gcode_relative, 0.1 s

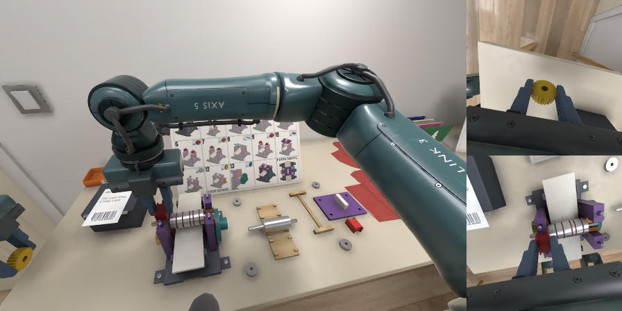R 358 100 1025, -1 1 -100, 5 -100 -1, 21. L 333 384 950, 1 0 -100, 100 5 1, 37. Base. Head -8 35. Camera 117 -12 1306, 81 -11 -57, -14 -99 0

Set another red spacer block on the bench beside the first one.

T1 G91 G1 X-2.0 Y-14.6 Z11.5 A0.0 B0.0 C0.0 S0.0
T2 G91 G1 X0.0 Y0.0 Z0.0 A0.0 B0.0 C0.0 S0.3
